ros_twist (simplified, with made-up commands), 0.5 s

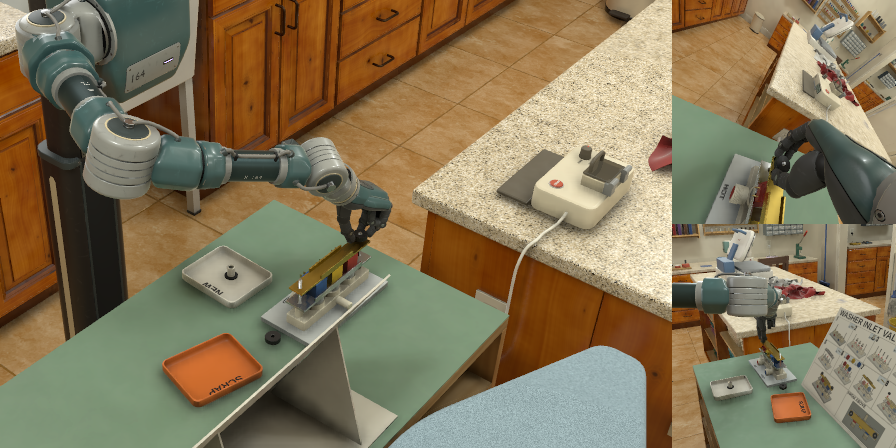R 537 70 959, 0 4 -100, 21 98 4, 18, tips 16 31 124, 24 61 126, 6 66 124, -10 43 56, -22 42 51. Base. Camera 1312 -1154 2045, -45 67 -59, 81 59 5

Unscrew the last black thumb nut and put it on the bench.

twist: {linear: {x: 0.002, y: -0.002, z: -0.001}, angular: {x: 0.01, y: 0.00, z: 1.58}}
gripper: {position: 0.002}
thumb: {thumb_x: -0.001, thumb_y: 0.010, thumb_z: -0.003}
index: {index_x: -0.002, index_y: -0.001, index_z: -0.001}
middle: {middle_x: 0.000, middle_y: -0.003, middle_z: -0.001}
ring: {ring_x: 0.000, ring_y: 0.000, ring_z: 0.000}
little: {little_x: 0.000, little_y: 0.000, little_z: 0.000}
cmd_vel: {linear: {x: 0.000, y: 0.000}, angular: {z: 0.000}}
